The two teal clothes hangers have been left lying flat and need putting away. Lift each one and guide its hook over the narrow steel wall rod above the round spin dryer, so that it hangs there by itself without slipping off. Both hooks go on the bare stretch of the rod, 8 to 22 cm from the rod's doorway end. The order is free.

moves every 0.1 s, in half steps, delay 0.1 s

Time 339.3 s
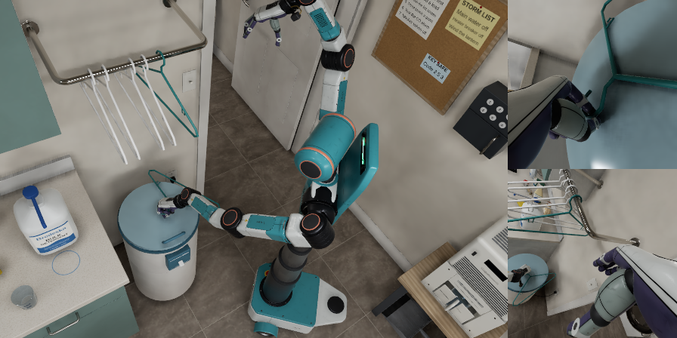C552 R533693537500600500402500520093t515490622i521603619m504605623r487605619l472601598e607708546 L450915487480592466587500450000t514455622i517445621m506462584r492471569l484470560e529832436

Lm501502496r500500497l500499500
L502500500t501501499i500502500m501502496r500499499l500499503
L502500502r500499500
Lm500502497r500499501l500500503
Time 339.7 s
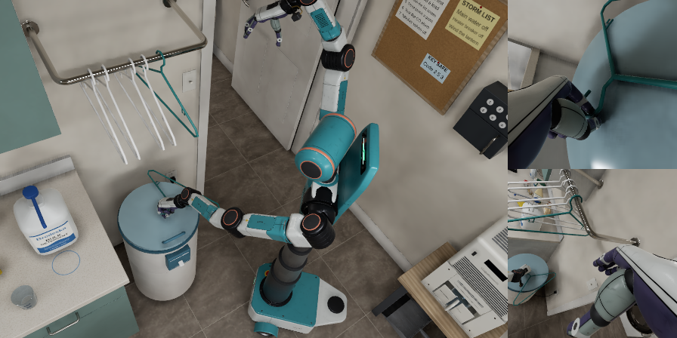C552 R534693537500600500402500520093t515490622i521603619m504605623r487605619l472601598e607708546 L450915487480592466587500450000t514457621i517444621m506462583r492471569l483469561e529832436

Lt501504500i500499500m500501504r499498509l499499510
L500500500t501505501i500499500
hold
L502492500500502500500t500504501m500500501
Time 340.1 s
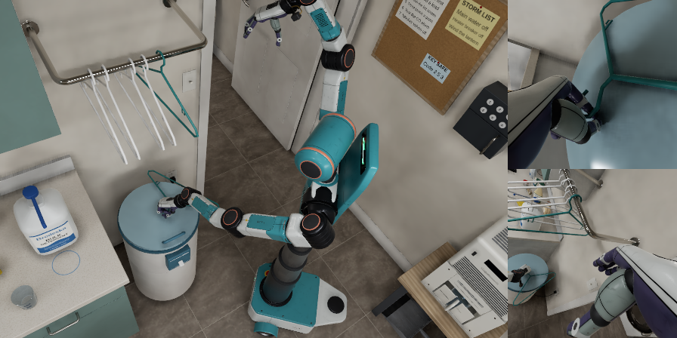C552 R534693537500600500402500520093t515490622i521603619m504605623r487605619l472601598e607708546 L450915487480592466587500450000t515460621i517443621m506464585r491469577l482468569e529832437

L504476502500504500500m500500501
L504462506500510500500t500501500m500500501
L505456510500516500500t500499500
L507454515500522500500t500498500
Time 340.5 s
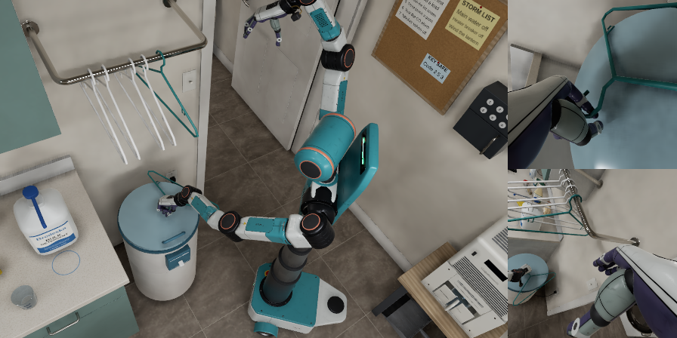C552 R534693537500600500402500520093t515490622i521603619m504605623r487605619l472601598e607708546 L451908489477592467582500443000t515463622i517443621m506464586r491469578l482468570e525831428

L511452519498528500500
L512454521498532502500
L514458523498536502500e478478468
L516462527498536500500
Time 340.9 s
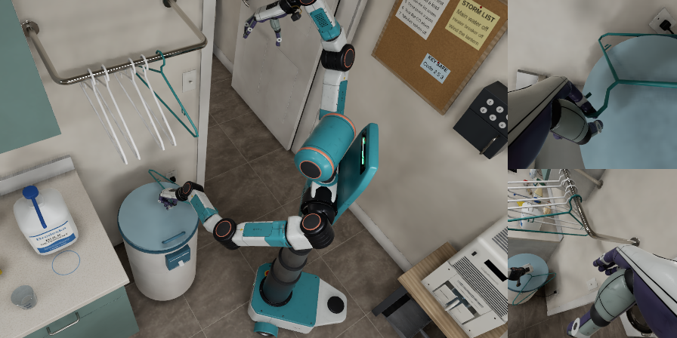C552 R534693537500600500402500520093t515490622i521603619m504605623r487605619l472601598e607708546 L453899493470591471569500428000t515462622i517443621m506463587r491469578l482468570e521828420

L517460533498536500500
L521458540498536500500
L523456546498536500500
L525458546498536500500
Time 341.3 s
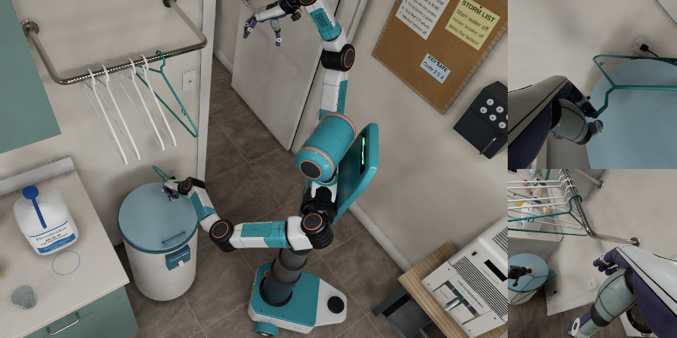C552 R534693537500600500402500520093t515490622i521603619m504605623r487605619l472601598e607708546 L458889503462590480543498410000t515462622i517443621m506463587r491469578l482468570e518822418

L526460548498538500500
L526464550498538500500
L526468552498536500500
L526472554500536500500e494472530
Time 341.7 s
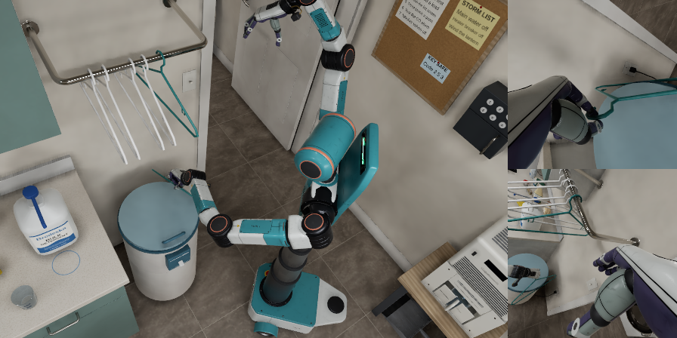C552 R534693537500600500402500520093t515490622i521603619m504605623r487605619l472601598e607708546 L463881514457590490515497401000t515462622i517443621m506463587r491469578l482468570e516816422

L528478554500536500500i500501499e495474536
L524482550498534502500i500502499
L524484548498532502500i500503499
L523486546498530500500i501504499
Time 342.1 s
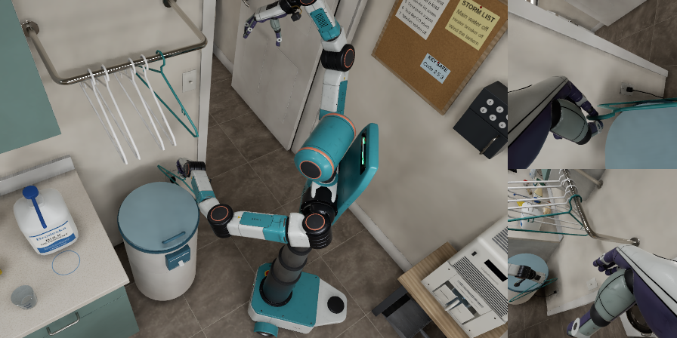C552 R534693537500600500402500520093t515490622i521603619m504605623r487605619l472601598e607708546 L469877526455589501489495401000t515462622i517444620m506463587r491469578l482468570e516812430

L521486542498530500500i501505499
L519484538500528502500i501506498
L517480533500524500500i501506498
L514470527498522500500
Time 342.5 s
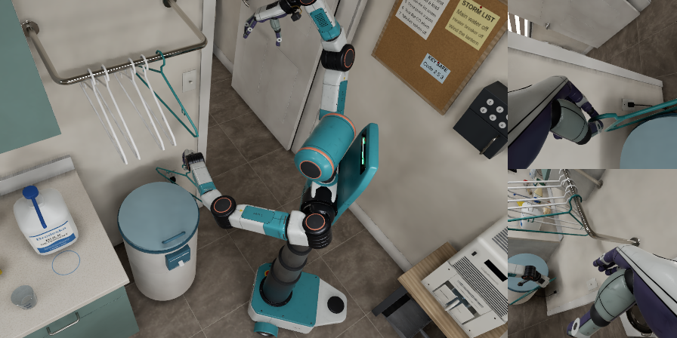C552 R534693537500600500402500520093t515490622i521603619m504605623r487605619l472601598e607708546 L473874535456589509470494405000t515462622i518449619m506463587r491469578l482468570e518811438

L511456519498518502500i501504498
L505446510500510502500i500504498
L500440500500506500500
L498442496i499499501
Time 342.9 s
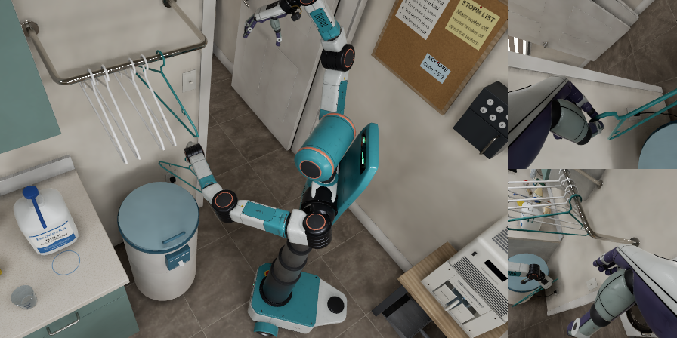C552 R534693537500600500402500520093t515490622i521603619m504605623r487605619l472601598e607708546 L474862538457589513459493409000t515463623i518451618m506463587r491469578l482468570e517806439

L498450494i499497501e485468489
L500468496i499494502
L500486498i499494502
hold
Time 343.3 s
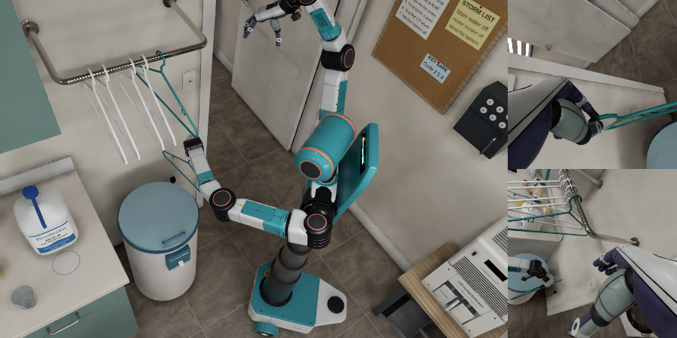C552 R534693537500600500402500520093t515490622i521603619m504605623r487605619l472601598e607708546 L474855538457589513459493409000t515462623i517446620m506463587r491469578l482468570e515802437

L502498500
L502498500
L500490498
L506472500500502502500
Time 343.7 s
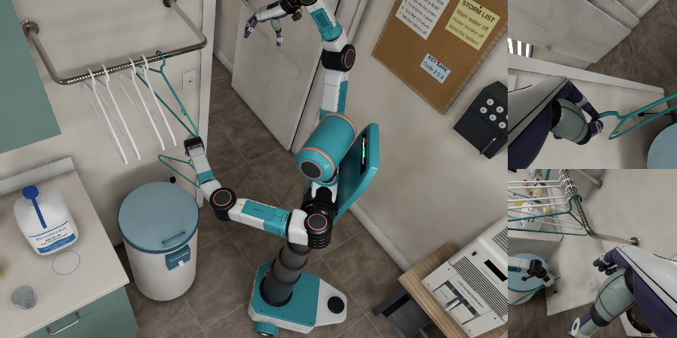C552 R534693537500600500402500520093t515490622i521603619m504605623r487605619l472601598e607708546 L474855538457589513459493409000t515462623i516443621m506463587r491469578l482468570e515801437

L512452503502502506500
L518438503501502508500
L522430504501504508500
L526422506501506508500
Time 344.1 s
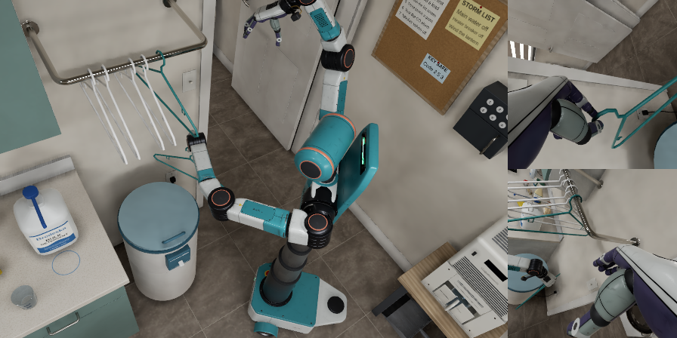C552 R534693537500600500402500520093t515490622i521603619m504605623r487605619l472601598e607708546 L477842539452587515458492410000t515462623i516443621m506463587r491469578l482468570e512795434

L528412504503506510500i500501500e489448485
L530402502503506512500e491442483
L532398498503506514500e493444483
Re498502498 L530396496505508514500e495442484
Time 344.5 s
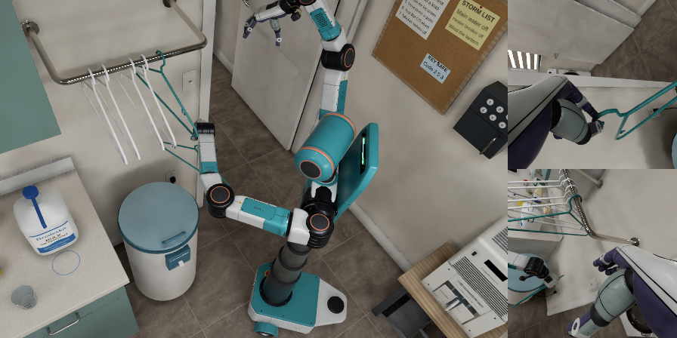C552 R534693537500600500402500520093t515490622i521603619m504605623r487605619l472601598e608708547 L483820539445581519454490412000t515462623i517443621m506463587r491469578l482468570e510783430

L529396494505508512500i500501500
L527396488505506512500t500498499
L525394486507508515500
L523394482507508513500
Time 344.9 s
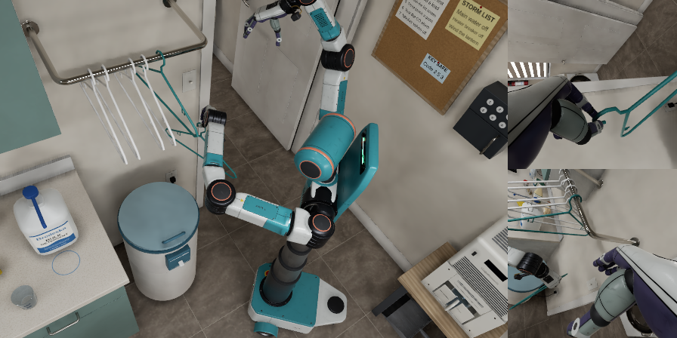C552 R534693537500600500402500520093t515490622i521603619m504605623r487605619l472601598e607708546 L489797537438574526450489414000t515462622i517443621m506463587r491469578l482468570e510771426

L520396475507508513500e502450468
L516398471509508513500e503452466
L512396469511508513500t499498499e505456466
L511396467511508513500
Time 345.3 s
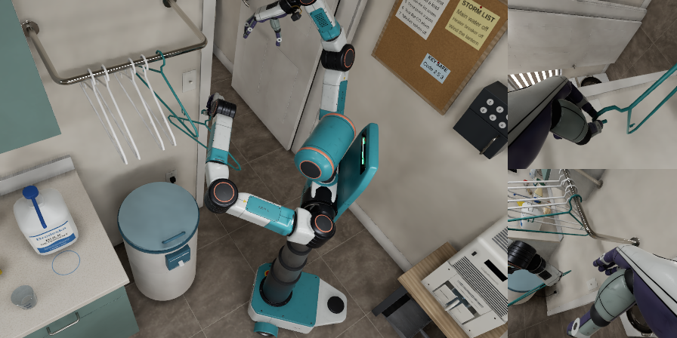C552 R534693537500600500402500520093t515490622i521603619m504605623r487605619l472601598e607708546 L492776533433566534447489416000t515462622i517443621m506463587r491469578l482468570e511761419

L509398465511510513500i500501500
L505398462511510511500
L503402458511508511500
L501402456513508513500t500498500e507472464
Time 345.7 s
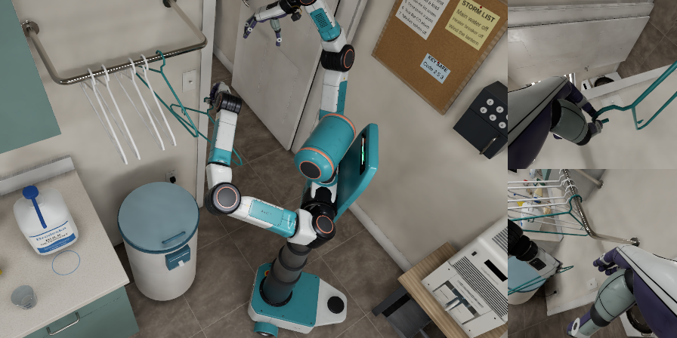C552 R534693537500600500402500520093t515490622i521603619m504605623r487605619l472601598e607709546 L494753525430557544442491419000t515461622i517443621m506463587r491469578l482468570e512755411

L502402454513510513500e507474462
L504402452513510511500e509476467
L502404452515508511500
L500404450515508513500t500497499
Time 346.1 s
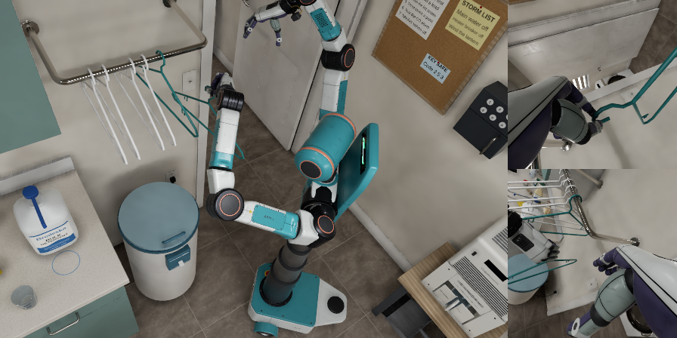C552 R534693537500600500402500520093t515490622i521603619m504605623r487605619l472601598e607708546 L494728513429543556436494423000t515461622i517443621m506463587r491469578l482468570e514750403

L496404452515508513500i500502500
L491404457515508513500
L482406469515508513500
L469414484515508511500e509480515
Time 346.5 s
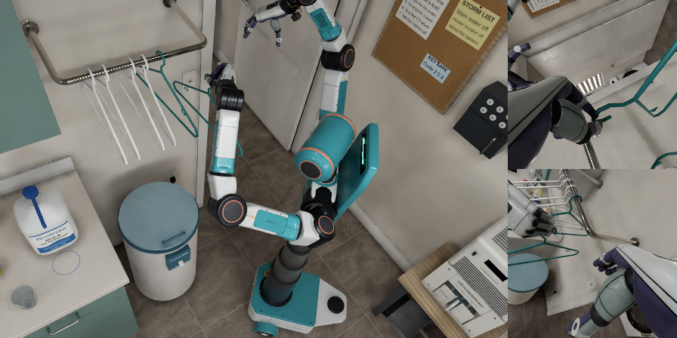C552 R534693537500600500402500520093t515490622i521603619m504605623r487605619l472601598e607708546 L492706504429529565432496427000t515461622i517444621m506463587r491469578l482468570e515746401

L460428499513506511500
L455444511511502509500i500501500
L456460521510500507500
L460470523508500507500
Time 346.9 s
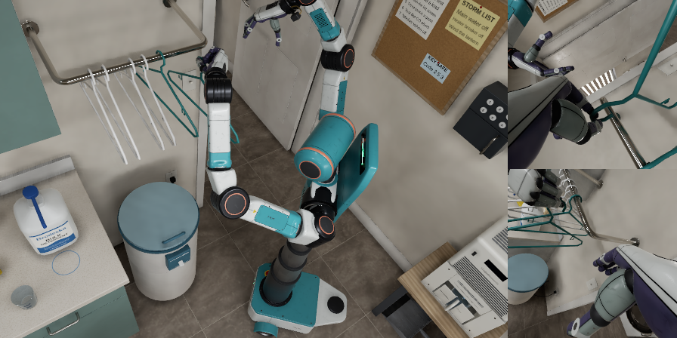C552 R534693537500600500402500520093t515490622i521603619m504605623r487605619l472601598e607708546 L482693506430518569430498429000t515461622i517444621m506463587r491469578l482468570e517742409

L468478522506500504500
L475486518504500502500
L483492513
L494496506502500502500
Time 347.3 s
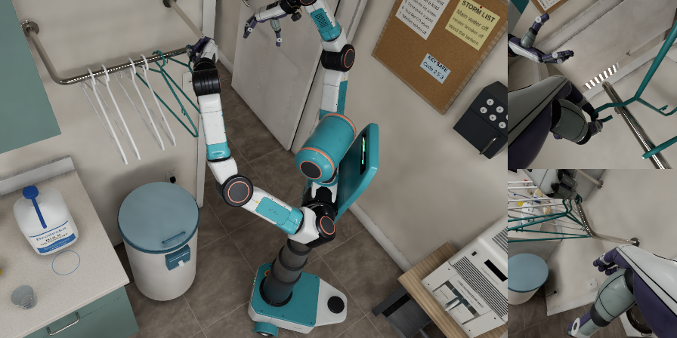C552 R534693537500600500402500520093t515490622i521603619m504605623r487605619l472601598e607708546 L476690510430515570429499429000t515461622i517444621m506463587r491469578l482468570e519740417

hold
Li500501500
Li501500500
L500500498500498500500i500499500
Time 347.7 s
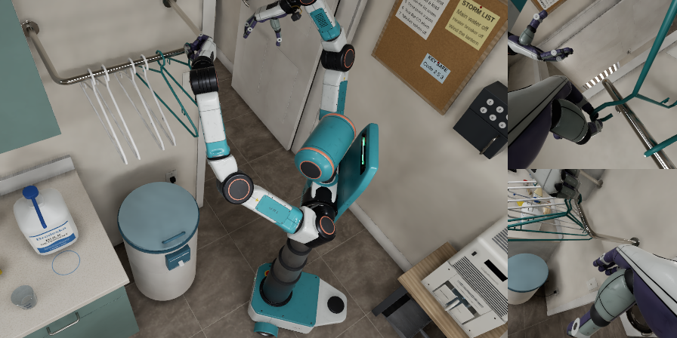C552 R534693537500600500402500520093t515490622i521603619m504605623r487605619l472601598e607708546 L476689510430514570429498429000t515461622i517444621m506463587r491469578l482468570e519740417

Li499500500
Lt500498499i499500500
hold
hold
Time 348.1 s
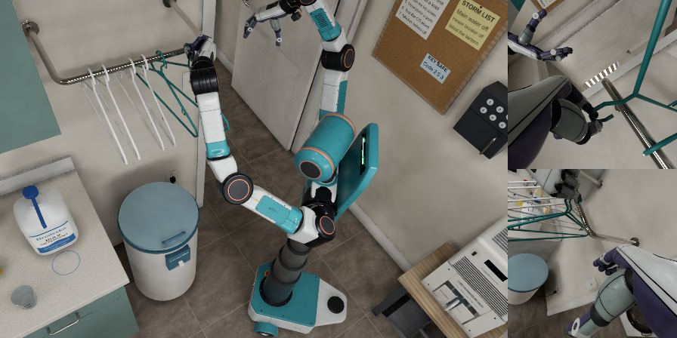C552 R534693537500600500402500520093t515490622i521603619m504605623r487605619l472601598e607708546 L476690510429514569430498429000t515461622i516443621m506463587r491469578l482468570e519740416

Li500501500
hold
hold
hold
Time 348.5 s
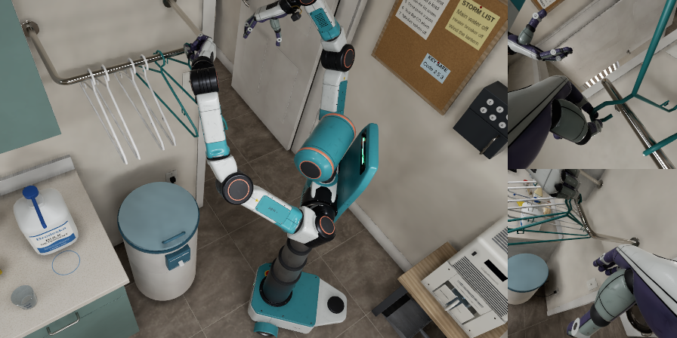C552 R534693537500600500402500520093t515490622i521603619m504605623r487605619l472601598e607708546 L476690510429514569430498429000t515461622i517443621m506463587r491469578l482468570e519740416

hold
hold
hold
hold
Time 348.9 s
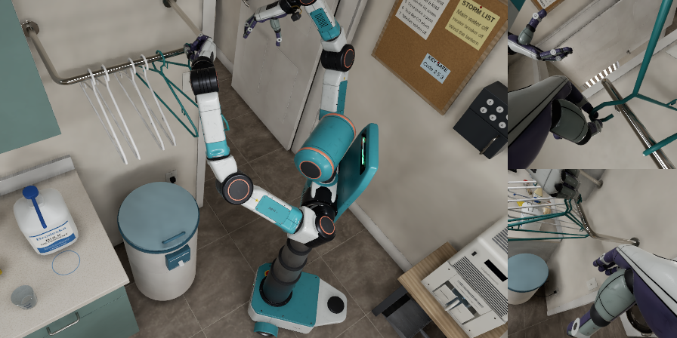C552 R534693537500600500402500520093t515490622i521603619m504605623r487605619l472601598e607708546 L476690510429514569430498429000t515461622i517443621m506463587r491469578l482468570e519740416

hold
hold
Lt499499500
hold
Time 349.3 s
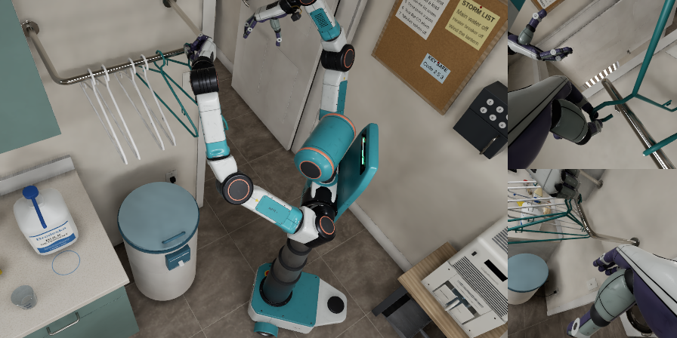C552 R534693537500600500402500520093t515490622i521603619m504605623r487605619l472601598e607708546 L476690510429514569430498429000t515461622i517443621m506463587r491469578l482468570e519740416

Li500501500
hold
hold
hold
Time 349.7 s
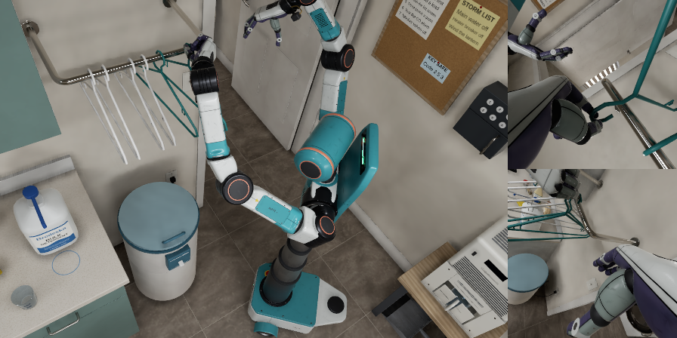C552 R534693537500600500402500520093t515490622i521603619m504605623r487605619l472601598e607708546 L476690510429514569430498429000t515461622i517443621m506463587r491469578l482468570e519740416

hold
Lt500498499
hold
hold
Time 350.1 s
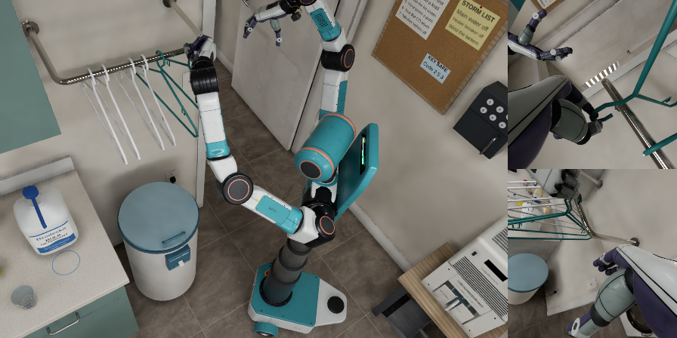C552 R534693537500600500402500520093t515490622i521603619m504605623r487605619l472601598e607708546 L476690510429514569430498429000t515461622i517443621m506463587r491469578l482468570e519740416

hold
hold
hold
hold
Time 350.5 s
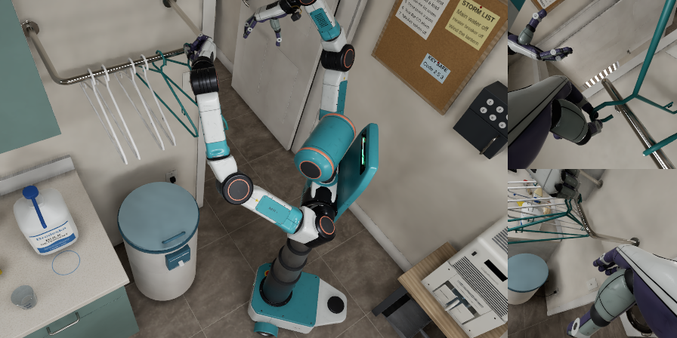C552 R534693537500600500402500520093t515490622i521603619m504605623r487605619l472601598e607708546 L476690510429514569430498429000t515461622i517443621m506463587r491469578l482468570e519740416

hold
R504498498
L502498500t500499500
L498500500
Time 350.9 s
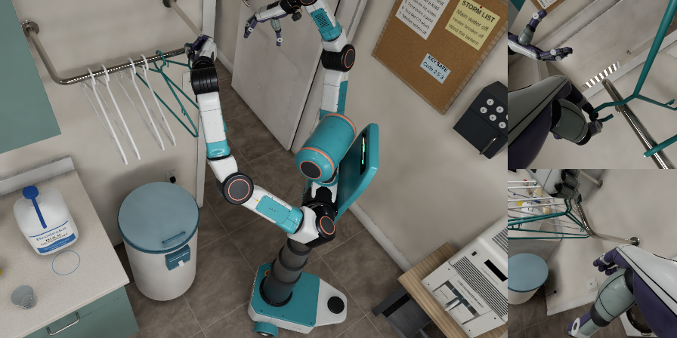C552 R534693537500600500402500520093t515490622i521603619m504605623r487605619l472601598e607708546 L476689510429514569430498429000t515461622i517443621m506463587r491469578l482468570e519740416

L498500498
hold
hold
hold
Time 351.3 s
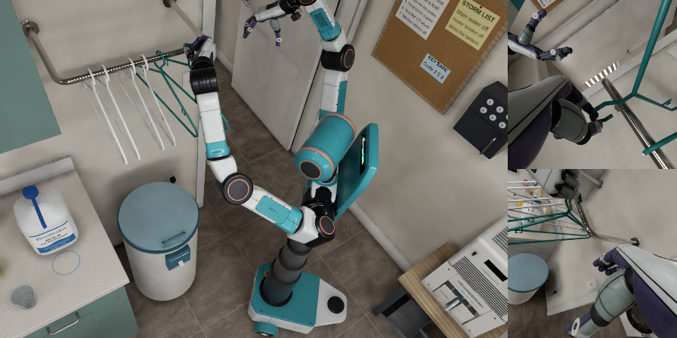C552 R534693537500600500402500520093t515490622i521603619m504605623r487605619l472601598e607708546 L476690510429514569430498429000t515461622i517443621m506463587r491469578l482468570e519740416

hold
R502500500 Lt500498500
hold
hold
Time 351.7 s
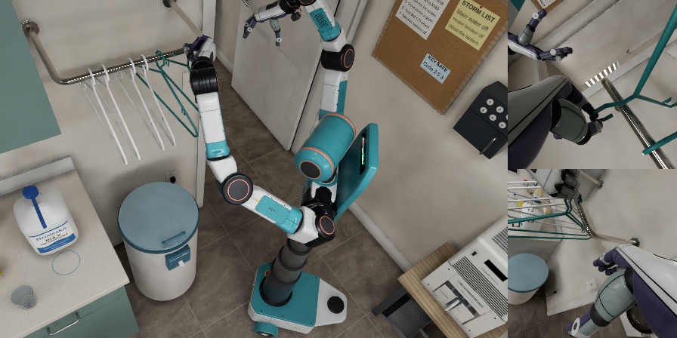C552 R534693537500600500402500520093t515490622i521603619m504605623r487605619l472601598e607708546 L476690510429514569430498429000t515461622i517444621m506463587r491469578l482468570e519740416

Lt500498499
hold
hold
hold
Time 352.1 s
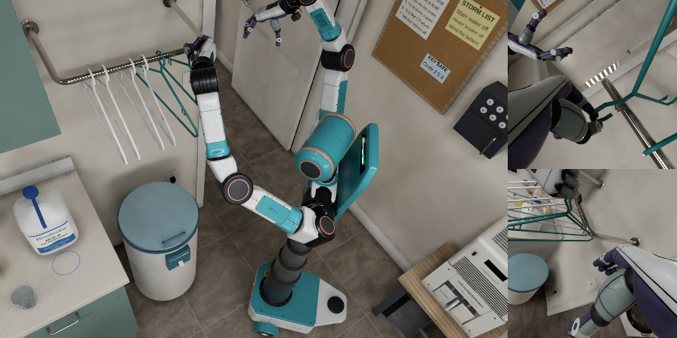C552 R534693537500600500402500520093t515490622i521603619m504605623r487605619l472601598e607708546 L476690510429514569430498429000t515461622i517444621m506463587r491469578l482468570e519740416

hold
hold
hold
Li500499500
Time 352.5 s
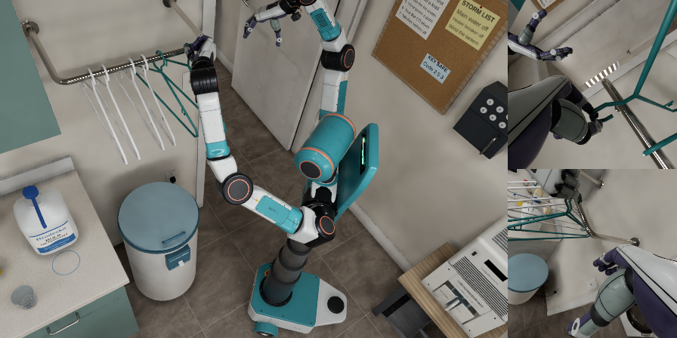C552 R534693537500600500402500520093t515490622i521603619m504605623r487605619l472601598e607708546 L476690510429514569430498429000t515461622i517444621m506463587r491469578l482468570e519740416

hold
hold
L500498502t500499500i500501500
L487498511t499500500
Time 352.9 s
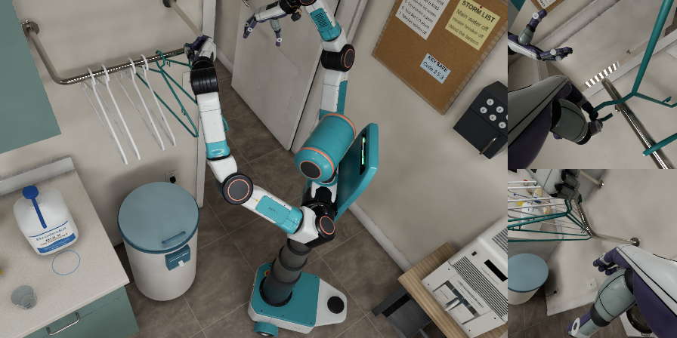C552 R534693537500600500402500520093t515490622i521603619m504605623r487605619l472601598e607708546 L476690510429514569430498429000t515461622i517442621m506463587r491469578l482468570e519740417

L474498520
L472502522
L478504520t500499500
L481510517
